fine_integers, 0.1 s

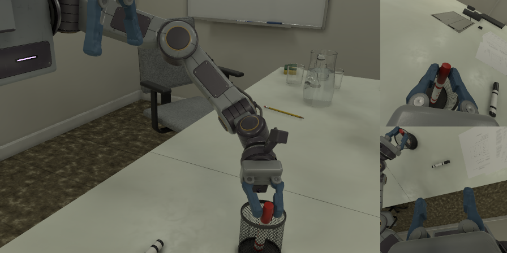R 368 3 410, 0 0 -100, 0 -100 0, 72. L 561 149 120, 48 -78 -40, -85 -53 0, 18. Camera 719 -397 503, -46 80 -39, 86 50 1
36802,313,41045,-31413,-11,-13,7200,56120,14890,12001,19727,-10958,12902,1849

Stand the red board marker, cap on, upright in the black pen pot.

36781,322,41048,-31413,-12,-11,7200,56084,14945,11997,19740,-10966,12891,3157
